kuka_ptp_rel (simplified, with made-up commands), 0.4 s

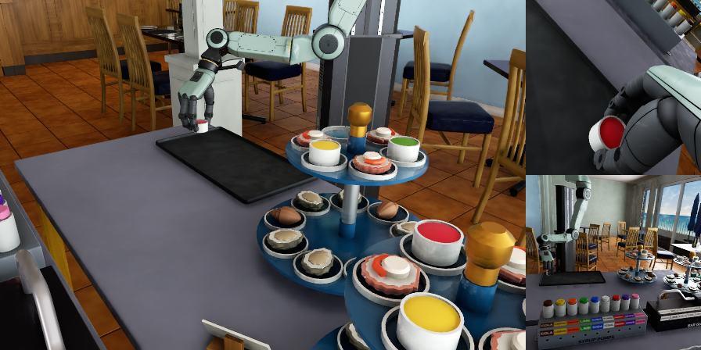R joints 102 17 77 33 -76 -63, 84 -555 65, 0 0 -100, 75 -66 0, 43, tips 20 23 149, 31 85 150, 8 86 150, -14 51 68. Torso joints 789. Base. Camera 1436 -491 517, -90 9 -43, 10 100 1

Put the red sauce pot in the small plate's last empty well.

PTP_REL {A1 -8.90, A2 -8.35, A3 18.17, A4 -6.61, A5 -0.77, A6 18.78}
GRIP(28.7)
